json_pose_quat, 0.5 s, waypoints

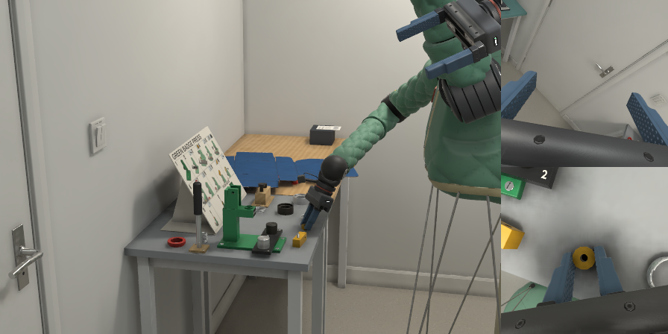R 534 -194 17, 40 22 -89, 49 -87 0, 25. L 219 762 704, 88 25 -40, 41 -82 41, 110. Base. Camera 235 1937 842, 21 -94 -28, -98 -22 -1
{"right": {"position": [0.534, -0.194, 0.017], "rotation": [0.060, -0.941, -0.245, -0.226], "gripper": 0.025}, "left": {"position": [0.219, 0.762, 0.704], "rotation": [0.051, 0.782, 0.299, 0.544], "gripper": 0.110}, "base": [0.000, 0.000, 0.000]}

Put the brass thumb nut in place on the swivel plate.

{"right": {"position": [0.549, -0.171, 0.068], "rotation": [0.072, -0.924, -0.304, -0.222], "gripper": 0.000}, "left": {"position": [0.219, 0.761, 0.705]}}
